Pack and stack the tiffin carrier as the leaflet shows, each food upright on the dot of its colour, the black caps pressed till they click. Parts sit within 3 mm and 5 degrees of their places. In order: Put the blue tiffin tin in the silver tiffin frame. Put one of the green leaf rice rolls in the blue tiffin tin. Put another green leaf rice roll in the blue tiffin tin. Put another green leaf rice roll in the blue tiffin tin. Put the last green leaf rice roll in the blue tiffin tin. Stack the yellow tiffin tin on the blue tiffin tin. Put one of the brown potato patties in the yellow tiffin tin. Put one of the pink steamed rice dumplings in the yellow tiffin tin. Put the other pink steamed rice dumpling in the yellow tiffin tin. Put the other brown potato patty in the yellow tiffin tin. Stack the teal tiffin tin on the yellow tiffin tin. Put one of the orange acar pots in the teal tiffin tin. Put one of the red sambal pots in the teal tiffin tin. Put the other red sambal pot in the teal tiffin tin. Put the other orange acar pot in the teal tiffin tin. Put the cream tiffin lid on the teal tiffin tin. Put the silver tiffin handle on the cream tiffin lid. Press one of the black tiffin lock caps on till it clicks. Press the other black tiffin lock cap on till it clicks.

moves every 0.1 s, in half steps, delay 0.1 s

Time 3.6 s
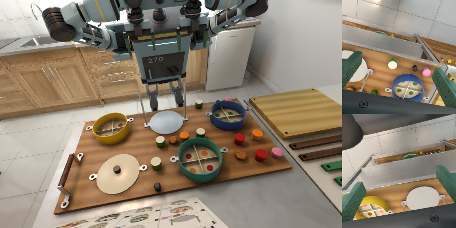C541 R457569454500600500598500519110e385529432 L519568445499600500598501519110e590529468

hold
B504498500
B515493499
B529486497
B541480496
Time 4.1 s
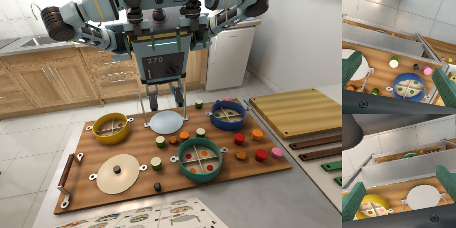C541 R456569449500600499598500519110e383529426 L517567440499600499598501519110e588529461

B548477496
B549478496
B543480497
B532485498
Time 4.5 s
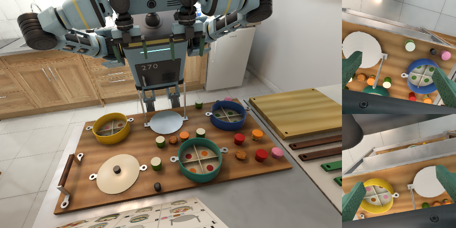C541 R449569425500600500598500518110e376529405 L510568415499600500598501518110e582529438

B518491499
hold
hold
hold
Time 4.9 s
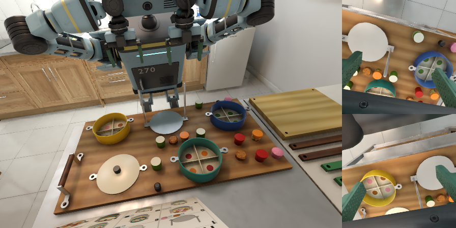C541 R447569420500600500598500517110e374529400 L508568410499600500598501517110e580529433

hold
hold
hold
hold
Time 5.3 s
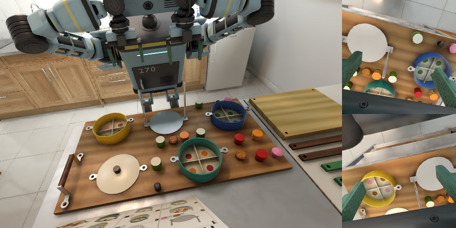C541 R447569421500600500598500517110e374529400 L508568411499600500598501517110e580529433

hold
hold
hold
R492500486494486498500 L520518491
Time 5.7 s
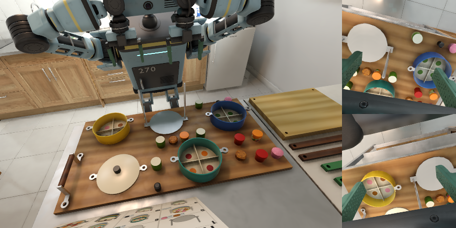C541 R447569421500600500598500517110e374529400 L508568411499600500598501517110e580529433

R484500473488472497500 L541538484498500499460
R484500466484460495500 L559554478496500500460
R484500466481452493500 L567560473493502500460
R484500466478448491500e458532507 L569562473491502499460
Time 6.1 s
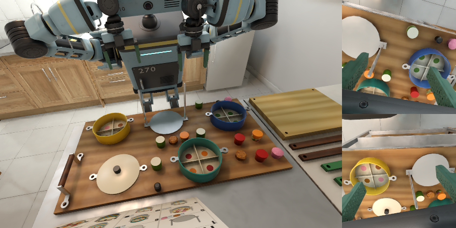C541 R444569414506599489590499544110e369535400 L520578407499600497599501517077e590538437

R485500467479446489500e453536511 L571564474492502497460
R485500467481446485500e449546513 L569564473492500497461
R487500468484446485500e443554516 L570566471494500498500
R486498470485446483500e441558522 L568566472494502498500
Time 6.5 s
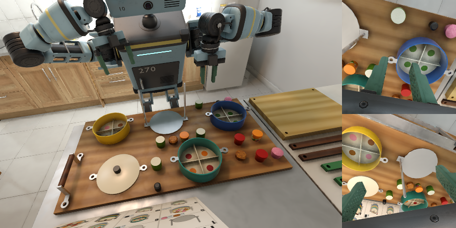C541 R441569408520596481569500573110e361542402 L533590402501600492599501516027e598546443

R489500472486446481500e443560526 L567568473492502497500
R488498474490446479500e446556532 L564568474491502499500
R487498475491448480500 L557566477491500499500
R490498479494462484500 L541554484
